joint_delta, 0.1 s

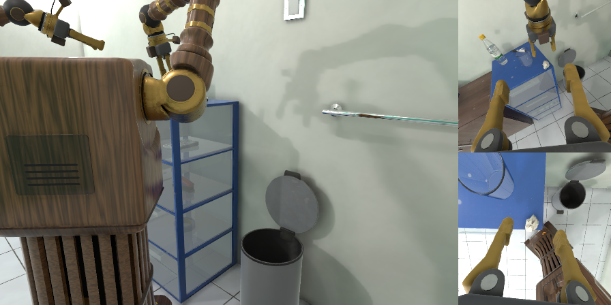R joints 157 14 43 95 135 77 107, 456 -144 987, 23 -22 -95, -84 -53 -8, 75. L joints 146 60 77 129 114 33 15, 369 71 1091, 48 -80 -36, -87 -49 -8, 100. Torso joints 180. Camera -634 -311 994, 96 -5 -26, -5 -100 0

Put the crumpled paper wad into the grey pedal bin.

R497476511493503507526500
